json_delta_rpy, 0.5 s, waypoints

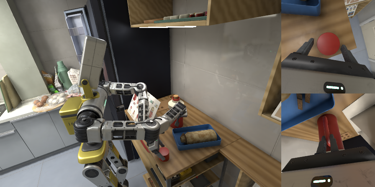R 577 88 962, 12 60 -79, -98 20 0, 14. L 414 -120 871, 49 -10 -87, -21 -98 0, 90. Base. Camera 302 -752 1630, 3 89 -46, 99 -9 -12

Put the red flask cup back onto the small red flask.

{"right": {"position": {"x": 0.2, "y": 0.9, "z": 0.0}, "rotation": {"roll": 0.1, "pitch": -0.3, "yaw": 0.1}, "grip": 0.01}, "left": {"position": {"x": 8.0, "y": -0.8, "z": -30.0}, "rotation": {"roll": -0.1, "pitch": -0.1, "yaw": 0.0}}}
